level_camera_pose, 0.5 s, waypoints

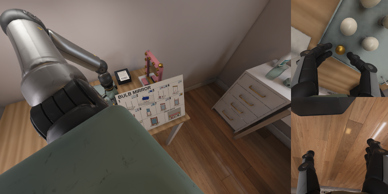R 263 1115 -312, 8 99 -9, 73 1 69, 126, tips 0 -79 143, 23 77 145, 0 78 144, -23 78 145. L -227 685 475, 4 100 -3, -78 5 62, 38, tips 0 29 145, 23 -28 147, 0 -27 147, -23 -99 132. Base. Head 49 53. Camera 1485, 0 80 60, 100 0 0
R566779172508599491573501569126t500500500i500500500m500500500r500500500 L443671369504600497422505562038t500500500i500500500m500500500r500500500 B500500500 E500500

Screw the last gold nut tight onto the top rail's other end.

Rt500499499 L443674369504600497422504562039i500501500r500497497
